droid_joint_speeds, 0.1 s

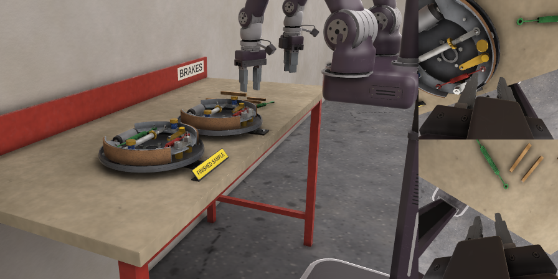R joints 2 8 28 114 1 29 -54, 373 -199 998, 1 1 -100, 77 -63 0, 28. L joints -19 25 15 110 0 29 -9, 405 70 975, 1 0 -100, -48 -88 0, 40. Torso joints 753. Base. Camera -231 1315 1269, 51 -80 -32, -84 -54 -2

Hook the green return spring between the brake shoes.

[0.84, -0.18, 0.01, 0.17, 0.00, -0.02, -0.21, 0.71, -0.36, 0.37, -0.12, -0.50, -0.01, 0.26, -0.91, 0.57, 0.000, 0.000, 0.000, 0.00]
